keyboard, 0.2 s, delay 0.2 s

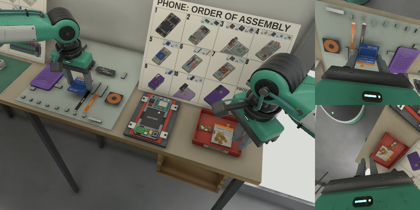R 221 484 300, 0 100 0, -37 0 93, 13. L -230 556 552, 0 100 0, -95 0 30, 57. Camera 594, 3 77 64, 100 -5 0

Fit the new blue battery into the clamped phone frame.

L> d40 r5 s20 x10
